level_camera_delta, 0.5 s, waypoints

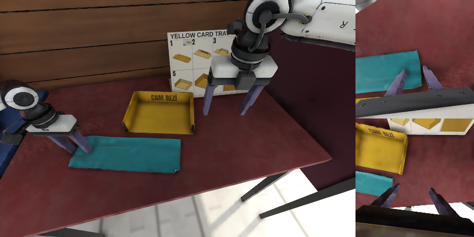R 141 313 311, 0 99 10, 100 0 0, 100. L -365 481 271, 6 100 0, -100 6 4, 55. Base. Head 0 49. Camera 495, 0 75 66, 100 0 0

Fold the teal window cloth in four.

R500500500 L500504500500500499487 B500500500 E500500
